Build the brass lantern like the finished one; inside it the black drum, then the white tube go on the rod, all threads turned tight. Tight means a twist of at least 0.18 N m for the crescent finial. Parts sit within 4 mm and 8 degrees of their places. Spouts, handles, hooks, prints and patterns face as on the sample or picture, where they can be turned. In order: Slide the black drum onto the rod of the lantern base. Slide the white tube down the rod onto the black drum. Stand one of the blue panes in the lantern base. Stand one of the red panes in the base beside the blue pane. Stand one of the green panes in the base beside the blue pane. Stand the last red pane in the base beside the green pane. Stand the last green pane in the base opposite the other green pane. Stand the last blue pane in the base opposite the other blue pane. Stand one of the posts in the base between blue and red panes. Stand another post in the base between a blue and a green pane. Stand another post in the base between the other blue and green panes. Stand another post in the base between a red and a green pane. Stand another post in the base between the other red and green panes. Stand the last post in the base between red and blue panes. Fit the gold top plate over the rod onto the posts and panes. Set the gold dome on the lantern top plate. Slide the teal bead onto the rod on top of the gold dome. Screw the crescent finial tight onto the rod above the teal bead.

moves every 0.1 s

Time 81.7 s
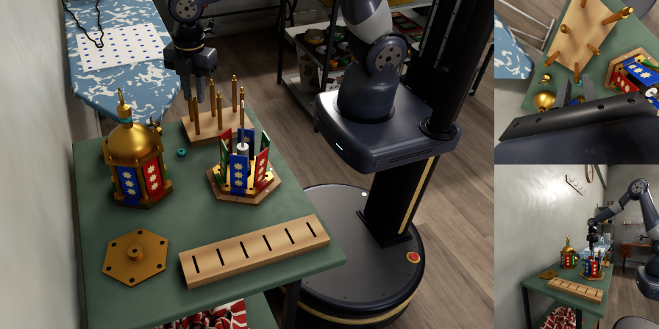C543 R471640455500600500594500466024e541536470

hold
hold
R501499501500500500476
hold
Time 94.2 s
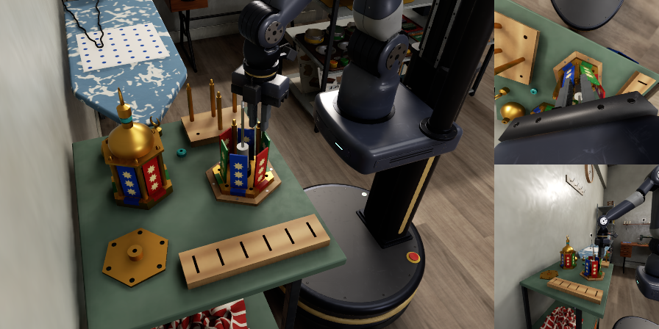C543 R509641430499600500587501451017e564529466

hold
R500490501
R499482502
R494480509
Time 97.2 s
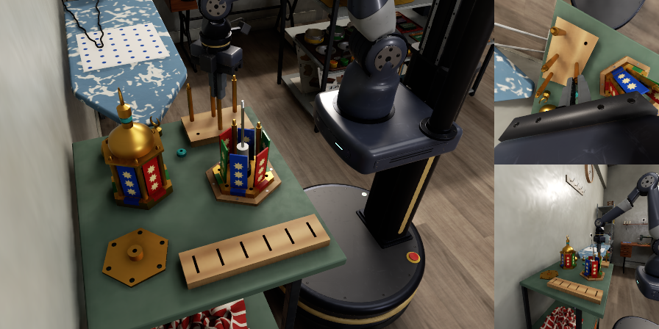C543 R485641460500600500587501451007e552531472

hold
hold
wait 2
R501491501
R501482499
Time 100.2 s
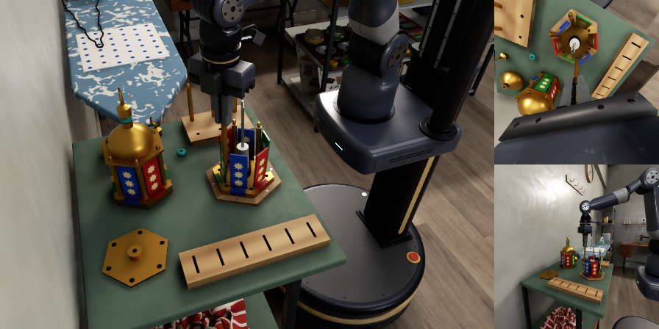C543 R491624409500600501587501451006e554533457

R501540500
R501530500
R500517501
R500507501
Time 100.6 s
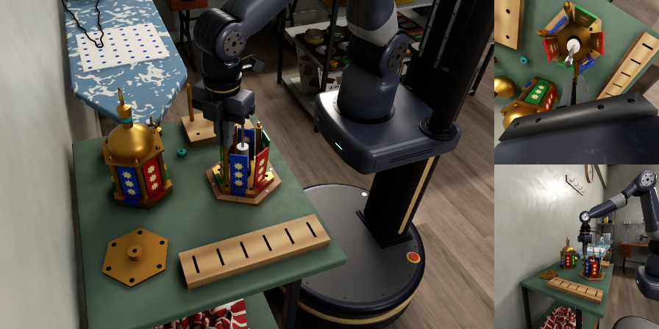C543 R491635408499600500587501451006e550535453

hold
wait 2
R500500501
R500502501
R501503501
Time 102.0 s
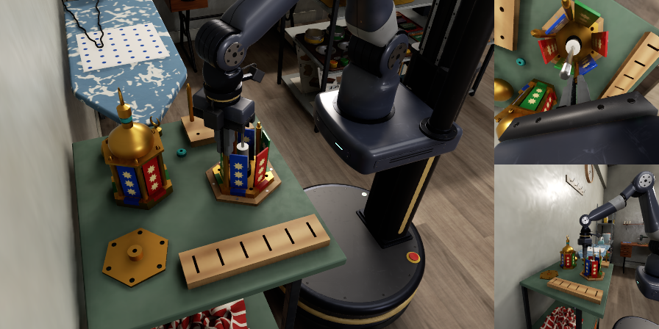C543 R491640408499600500587501451006e548536452

R500501501
R500500501
hold
hold
R500500501500501500511
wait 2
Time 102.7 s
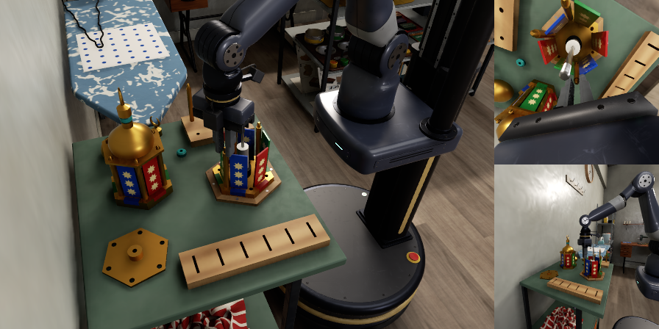C543 R491640408500600500587501450017e548537452

hold
hold
hold
hold
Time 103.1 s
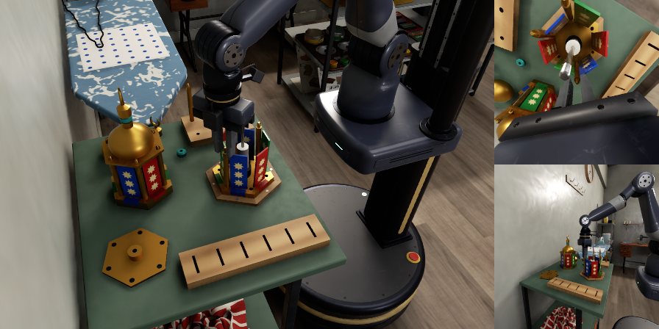C543 R491640408500600500587501450017e548537452

hold
R501490501
R500482504
R495480514
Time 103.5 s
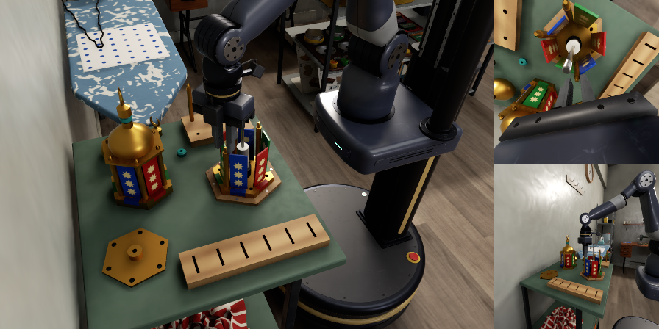C543 R491637409499600500587501450017e549536453

R489483526499502500506
R484486538499506500500
R482491546500508500500
R480495550501509500500
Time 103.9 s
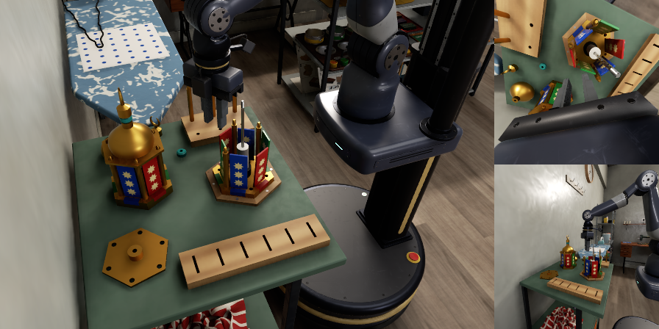C543 R485631424500600499583500444023e550533461

R480497550501509500500
R480497550500509500500
R480497550500510500500
R480498549501510500500
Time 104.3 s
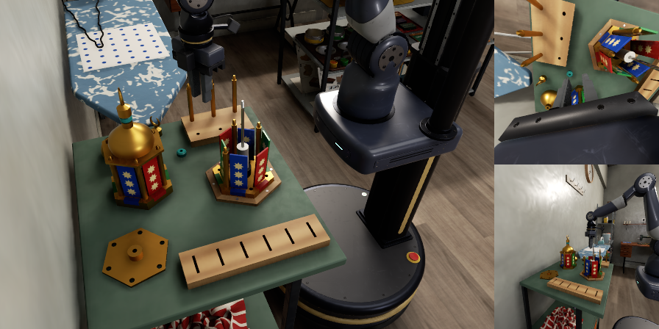C543 R476630445500600499574500433023e548533468

R480499549501509500500
R481502547500508500500
R484506542500506500500
R488510530501504501500
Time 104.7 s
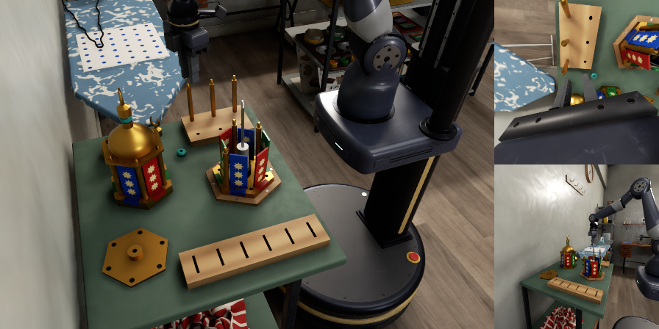C543 R468631465501600499566499425023e543535474

R493513518
R498510507
R499505502
R500502500500500500500
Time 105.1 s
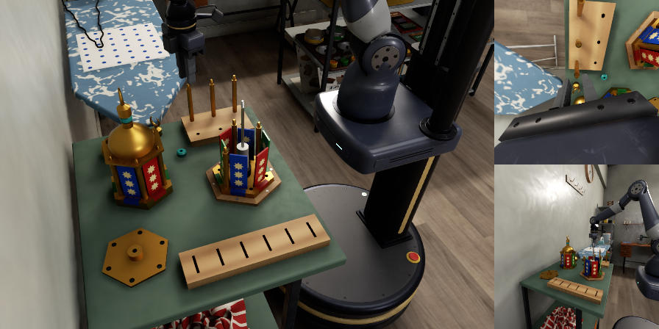C543 R466635469500600500565500424023e540536475

hold
hold
hold
R501506501
R501512501
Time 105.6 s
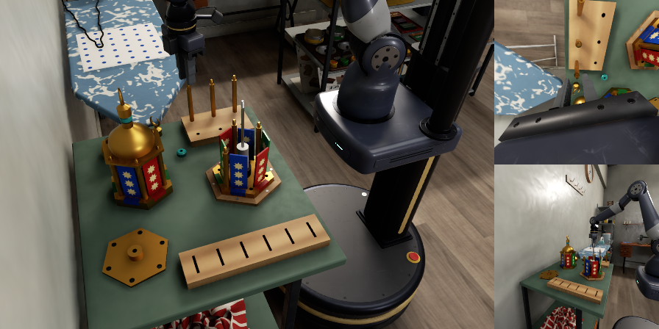C543 R466636469500600500564500424023e540536475

R501513500
R501510500
hold
hold
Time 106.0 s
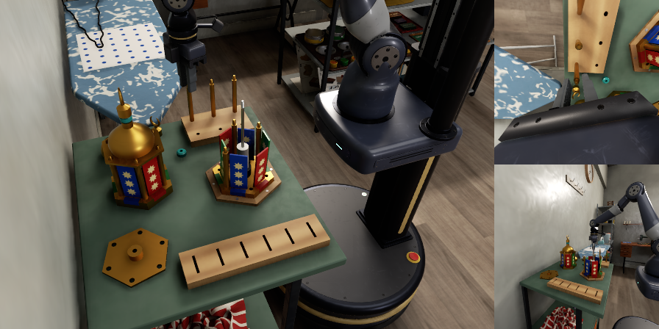C543 R466641469500600500565500424023e538537475

hold
R501500500500500500476
hold
hold
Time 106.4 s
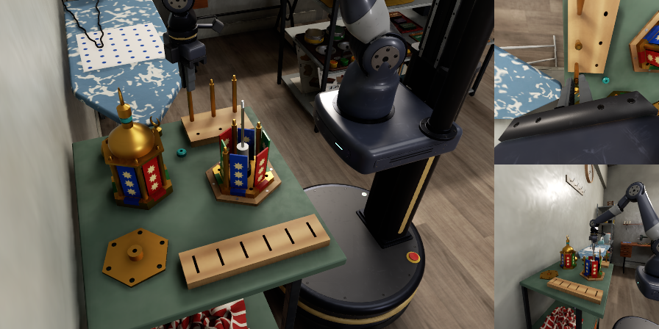C543 R466641469500600500565500424007e538537475

hold
hold
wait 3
R500491501
R500484499
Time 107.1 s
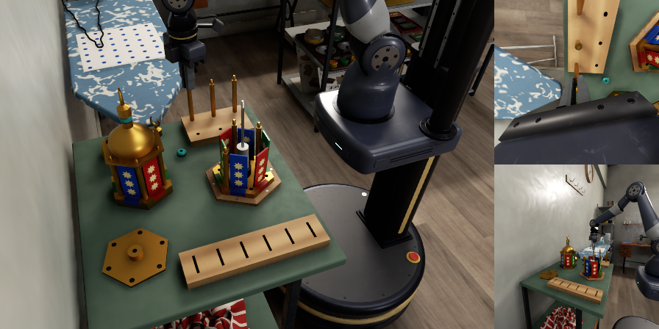C543 R466640469500600500565500424006e538537475

R502481492
R503481482500502500500
R504484469500505500500
R505489459500508500500
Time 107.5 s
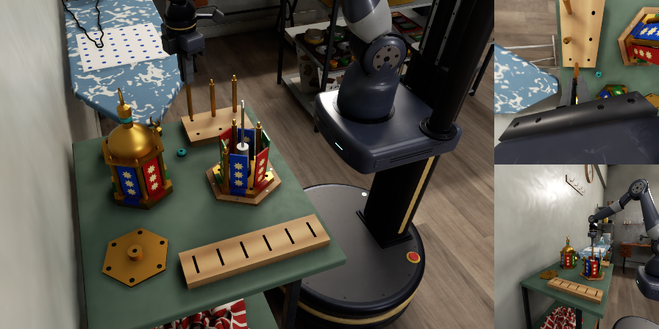C543 R467632462500600501562501421006e542535472

R506494452500509500500
R507496450500510500500
R511497451499510500500
R515497454499510500500
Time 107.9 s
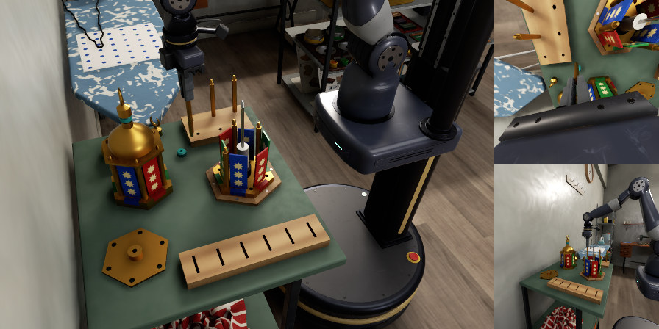C543 R470630440500600501550501413006e543536465

R520497461499509500500
R524498468500508500500
R528500475500508500500
R530504480499507500500
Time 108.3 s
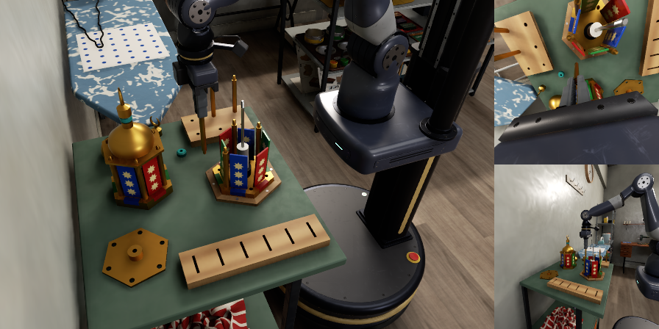C543 R480630426499600501538501407006e548534460

R523511487
R514516493
R506513498
R502505500500500500500
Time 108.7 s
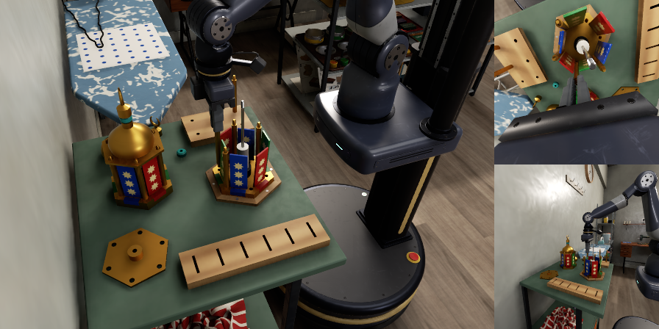C543 R487635421499600500535500406006e550534459

R500501501
hold
R500500501
hold
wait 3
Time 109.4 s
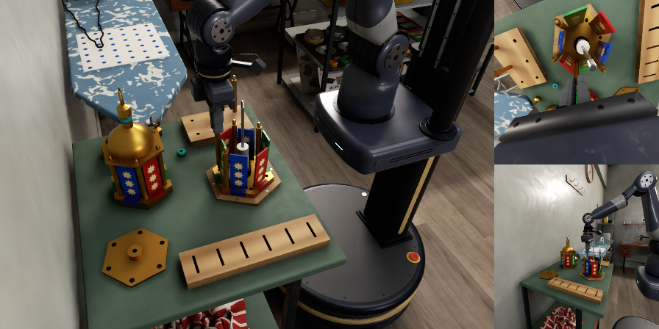C543 R487636421499600500535501406006e549534459

R501501501
R501503501
R500504501
R500504501
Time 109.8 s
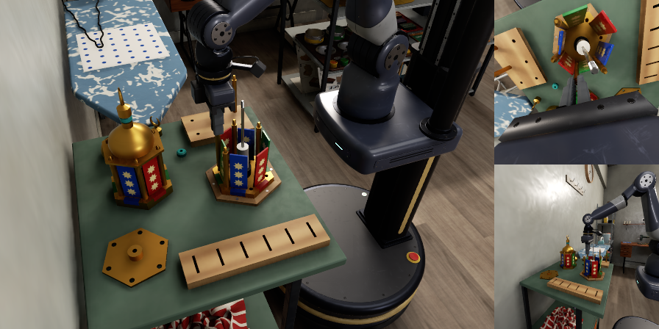C543 R487637421499600500535501406006e549534458

R500504501
R500504501
R500504501
R501504501
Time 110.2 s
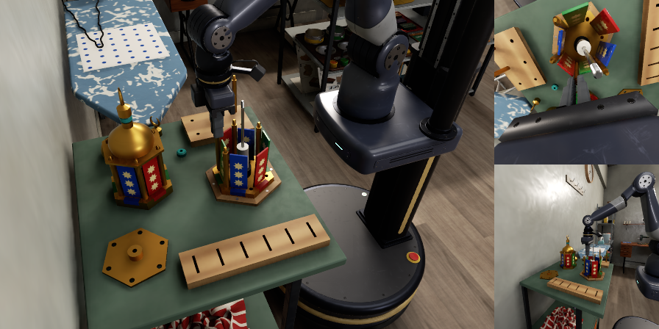C543 R487639422499600500535501406006e548535458

R501504500
hold
R500501501
hold
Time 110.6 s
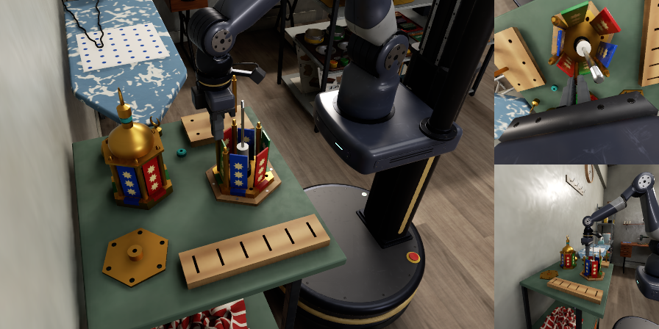C543 R487640421499600500535500406006e547535458

hold
hold
R501500501500501500511
hold
hold
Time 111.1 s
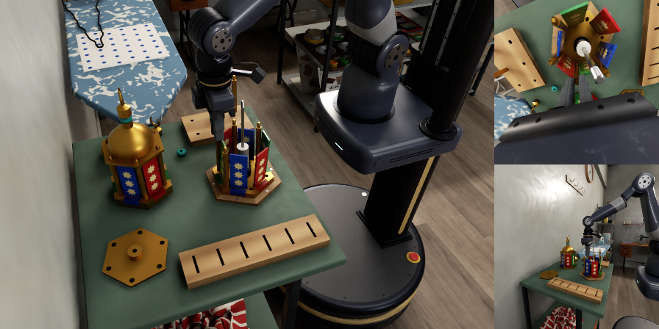C543 R487640422499600500534500406016e547535458

hold
hold
hold
R500490501
R499481504
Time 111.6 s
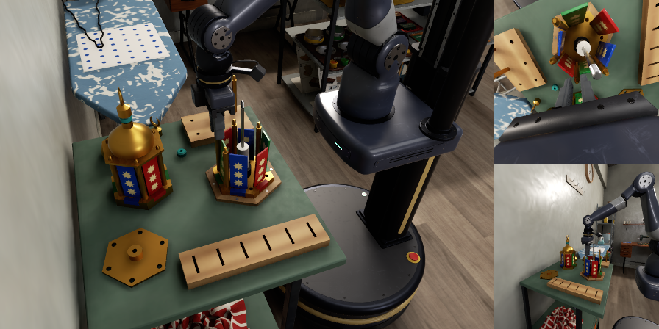C543 R487638422499600500534500406017e548535458

R498480514
R497483527500501500506
R496487540500503500500
R495490548500505500500
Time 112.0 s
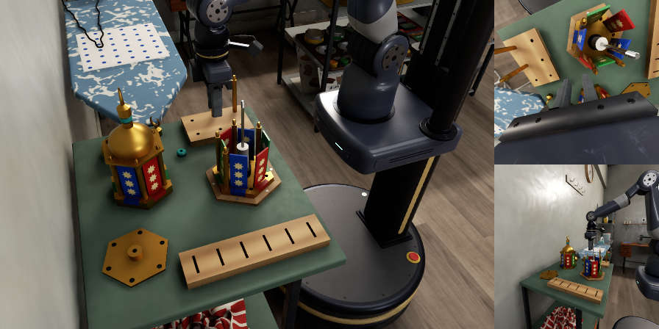C543 R485631435499600500531500405023e552532464

R494493551501506500500
R494495552501506500500
R494497553500506500500
R494499552500505500500
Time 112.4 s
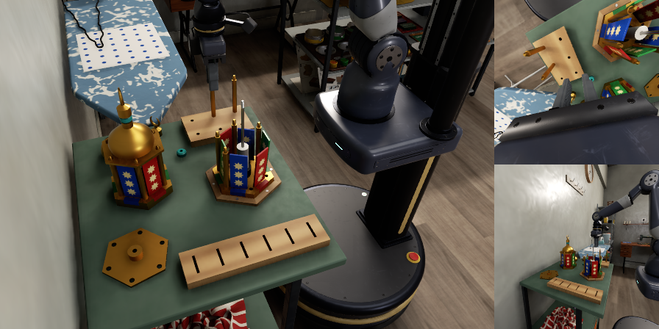C543 R483629457500600500523500403023e555530472

R494502549501505500500
R495505544501504500500
R497510532
R498513519500501500500
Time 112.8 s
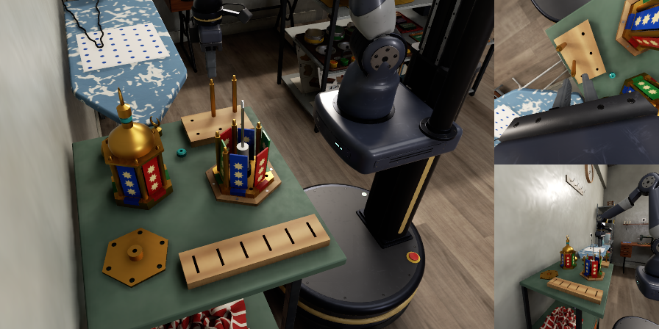C543 R481633473500600500518500402023e553530476

R499510508
R499505503
R500502500
R501501500
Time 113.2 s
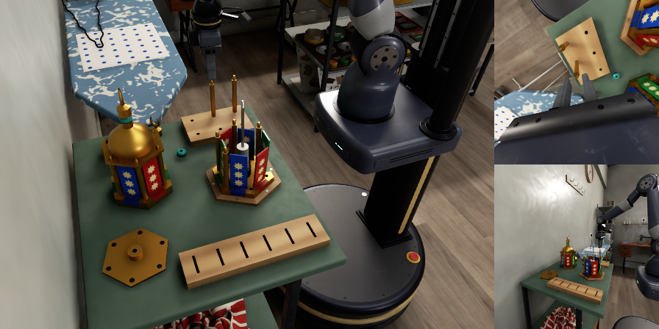C543 R480635474500600500518500402023e551531477

hold
hold
hold
R500506500
R500512500
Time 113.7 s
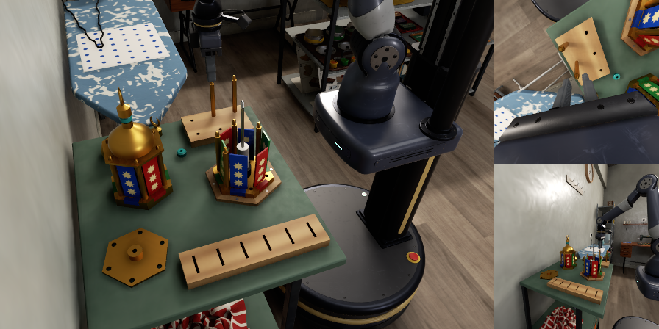C543 R480637474500600500518500402023e551531477

R500513500
R501510500
R501506500
hold
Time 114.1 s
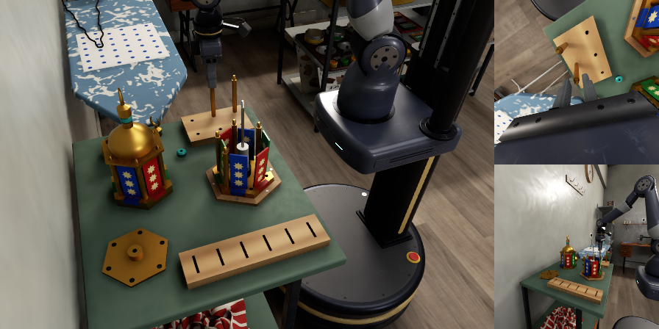C543 R481641474500600500518500402023e548532477

hold
R500499501501500500476
hold
hold
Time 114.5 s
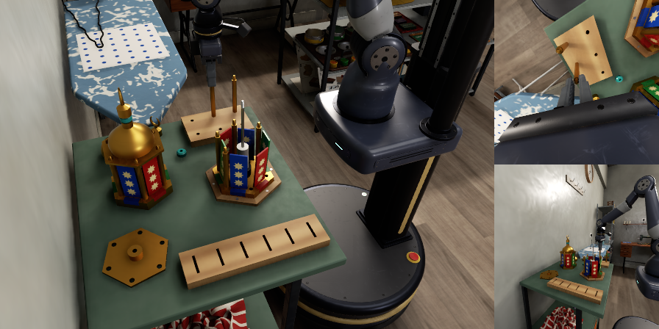C543 R480641474500600501518501402008e548532477

hold
hold
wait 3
R501492500
R501482499
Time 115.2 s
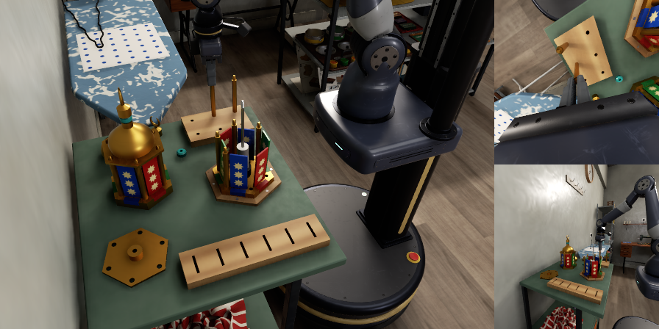C543 R481639474500600501518501402006e549532477

R504473493
R509468486
R514464477500501500500
R518462471499502500500
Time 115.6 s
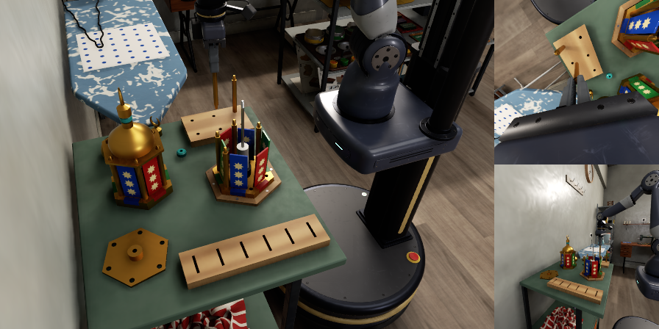C543 R484626468500600501517502402006e558529476

R519462468499502500500
R520463467500502500500
R520465467500502499500
R520465467499503499500
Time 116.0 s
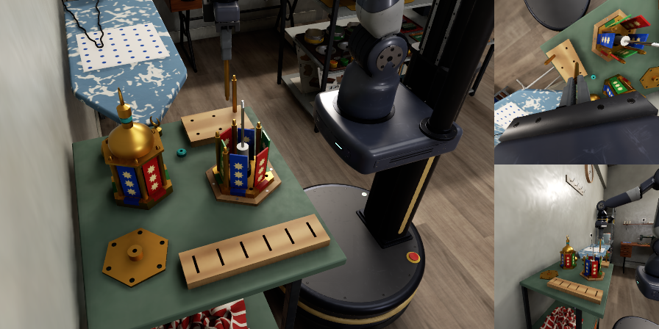C543 R492610454499600502514502401006e570527475

R520464466499503500500
R520465466500502500500
R520465466500502500500
R519466468499502500500
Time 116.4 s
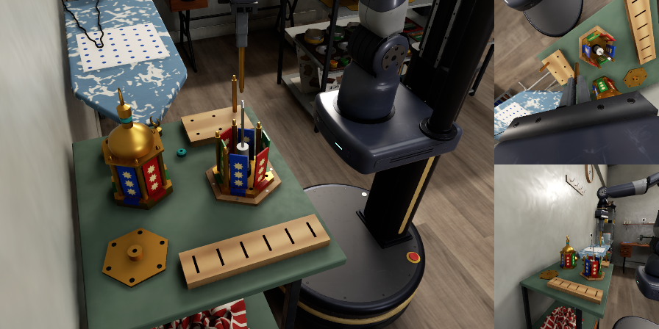C543 R501595439499600502510502401006e576526476

R517469471499502499500
R515475474500502499500
R513484477
R512493480499501500500
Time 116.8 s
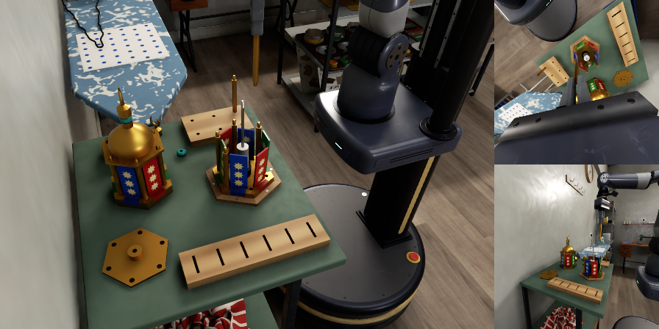C543 R508584428499600501508502400006e577526475

R510504483499501500500
R509514485500501500500
R508526487500502500500
R507535489499502500500
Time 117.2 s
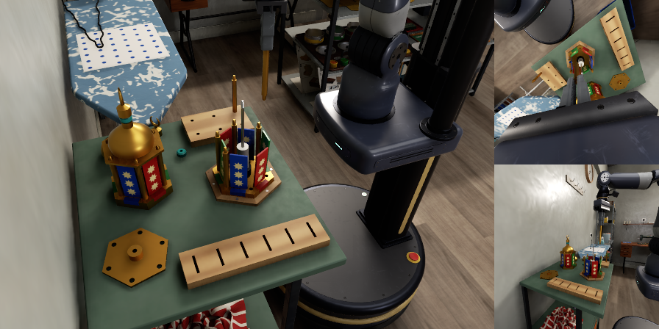C543 R512590421499600501505501400006e576526474

R505542492499502500500
R504547494500502500500
R503550495500502500500
R502551497500502500500
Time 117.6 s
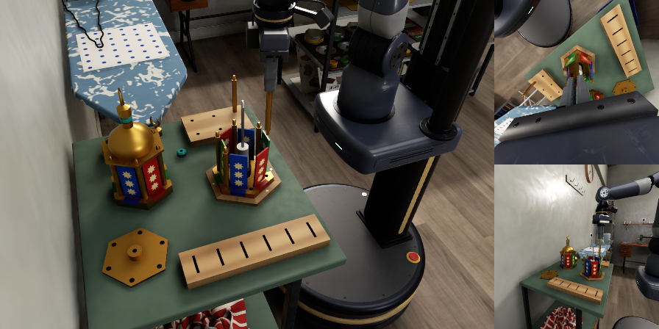C543 R513610417499600501503501400006e573527471

R501551499499502500500
R501549500
R501540500500501500500
R501530500
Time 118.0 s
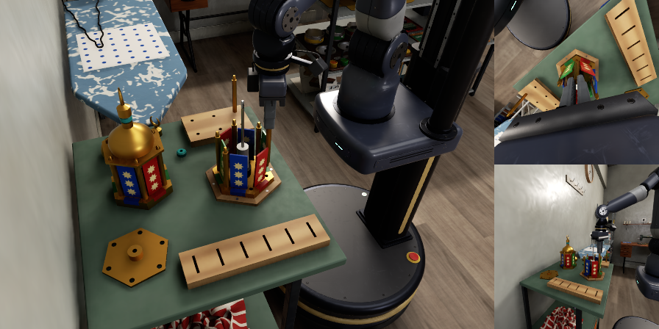C543 R514631417500600501501501400006e567528465

R500516501
R500506501
R500501501
hold
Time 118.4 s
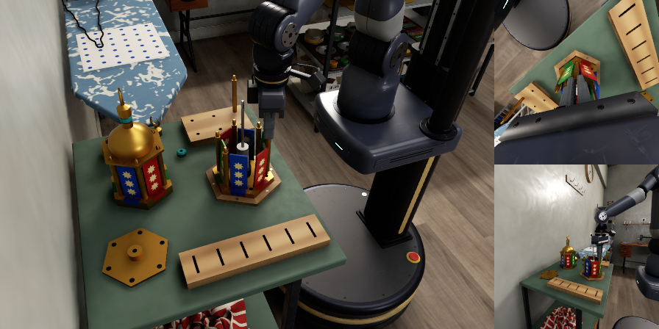C543 R514636416500600501500501400006e565529463

R500500501
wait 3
R500500501
R500501501
R500503501
R500504501
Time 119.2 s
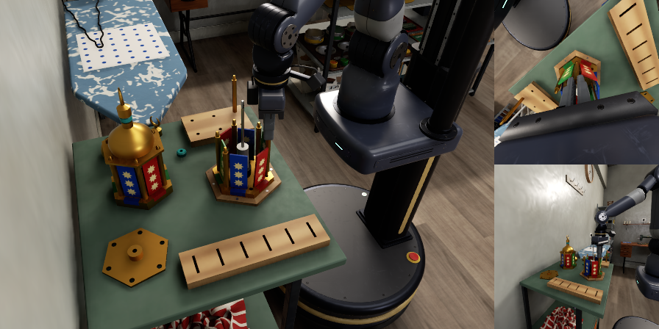C543 R514637417500600501500501400006e564529463

R500504501
R501503501
R501503501
R500504500
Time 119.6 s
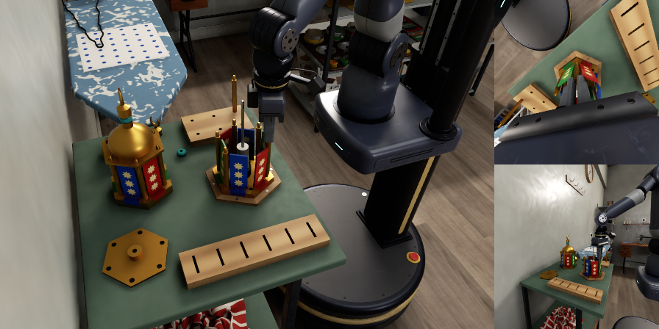C543 R514638417500600501500501400006e564529462

R500504500
R500504501
R500503501
hold
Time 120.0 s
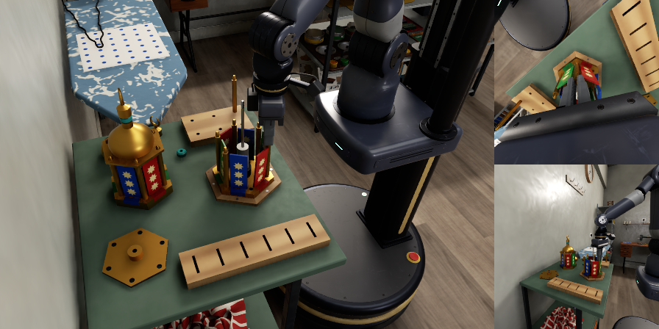C543 R514640417500600501500501400006e563530461

hold
R500500501500500500511
hold
hold
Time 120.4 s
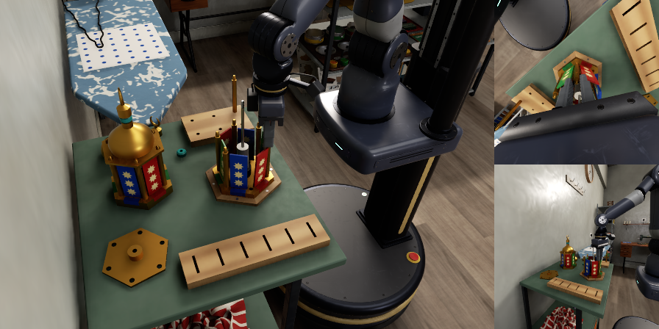C543 R514640417500600501500501400017e563530461

hold
hold
hold
hold
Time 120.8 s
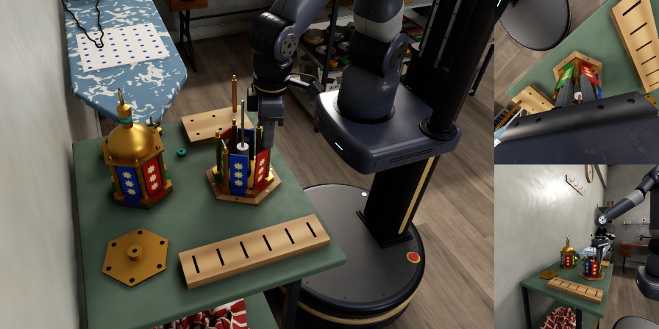C543 R514640417500600501500501400017e563530461

hold
R500491501
R499482504499500500500
R496480515
